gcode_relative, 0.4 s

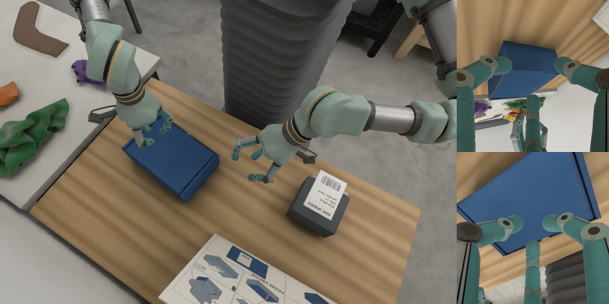R 573 -52 167, 2 4 -100, -88 -47 -4, 27, tips 0 -21 145, 18 11 145, -19 11 145. L 488 187 146, 39 -40 -83, 62 78 -9, 55, tips 0 36 147, 30 -18 147, -31 -18 147. Base. Camera 710 298 731, -33 -26 -90, -60 80 -1

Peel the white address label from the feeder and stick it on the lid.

T1 G91 G1 X20.5 Y0.2 Z-4.9 A0.7 B-3.6 C-12.6 S35.9
T2 G91 G1 X-37.6 Y29.0 Z-9.9 A6.1 B-15.3 C-9.6 S35.7
T2 M100 (thumb) 0.0 -0.3 1.4
T2 M100 (index) 0.0 -0.2 1.4
T2 M100 (middle) -0.6 -0.1 1.4
